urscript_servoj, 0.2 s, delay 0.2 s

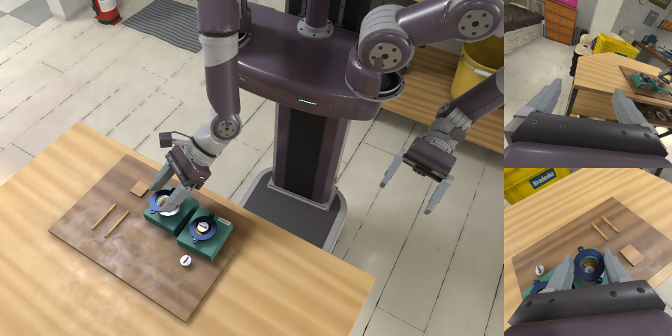R joints -29 -1 91 69 81 -42 151, 452 -139 92, 64 -40 -66, -53 -85 1, 54. L joints 104 57 25 127 -104 -66 158, 226 341 120, 96 -17 -24, -14 -98 12, 94. Torso joints 731. Base. Camera 827 285 876, -54 -28 -79, -45 89 -1
servoj([-0.5052, -0.0209, 1.5867, 1.2051, 1.4202, -0.7288, 2.6323]) # right
rq_move(107) # right
servoj([1.8142, 0.9921, 0.4427, 2.2125, -1.8223, -1.1563, 2.7647]) # left
rq_move(0) # left
set_torso([0.731])
set_base([0.000, 0.000, 0.0000])

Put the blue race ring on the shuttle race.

servoj([-0.5058, -0.1023, 1.6419, 1.2479, 1.3206, -0.6915, 2.6705]) # right
rq_move(132) # right
servoj([1.8144, 0.9919, 0.4428, 2.2126, -1.8214, -1.1562, 2.7645]) # left
set_base([0.000, 0.000, -0.0001])
